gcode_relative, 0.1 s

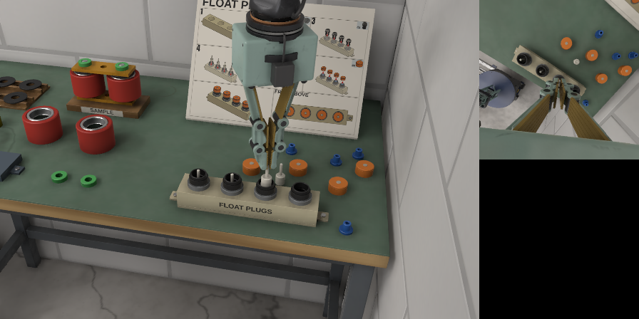R 698 -491 125, 0 0 -100, 42 -91 0, 4. Base. Camera -65 -571 661, 80 14 -58, 18 -98 2

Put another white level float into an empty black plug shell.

G91 G1 X0.0 Y0.0 Z-2.2 A0.0 B0.0 C0.0 S0.0
